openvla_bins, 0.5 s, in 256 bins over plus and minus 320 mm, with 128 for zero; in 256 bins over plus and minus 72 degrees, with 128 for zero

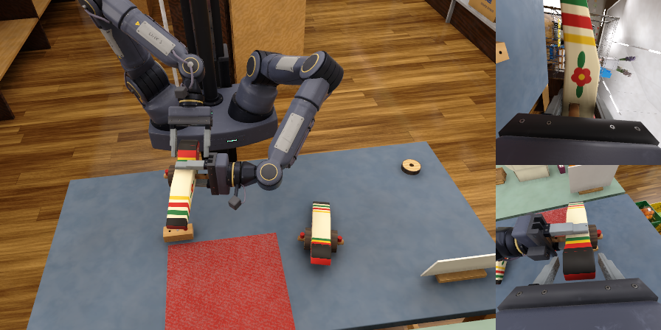R -153 -32 1073, -2 100 -2, -100 -2 7, 75. L -169 22 1039, -100 -2 8, -4 -70 -72, 49. Base. Camera 1717, -5 -73 -69

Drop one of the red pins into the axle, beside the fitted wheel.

128 131 128 128 129 129 87 128 128 128 128 128 128 90 128 128 128
